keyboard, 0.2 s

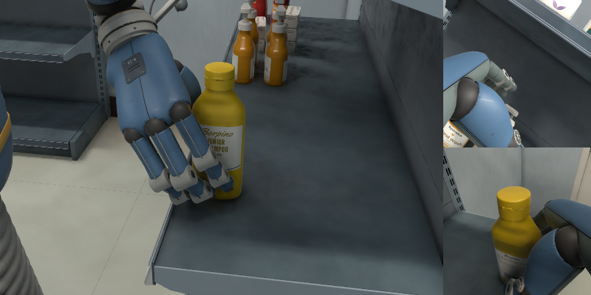R 2 412 649, 53 85 -1, -1 0 -100, 48, tips 26 37 198, 37 111 200, 7 110 199, -22 106 194. L -6 254 1118, 59 25 -77, -80 25 -54, 154, tips 26 17 196, 37 -167 199, 7 -168 200, -22 -169 194. Camera 1409, 1 50 86, 100 -3 0

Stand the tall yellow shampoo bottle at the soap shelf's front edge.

R> z10 ring 0 3 0
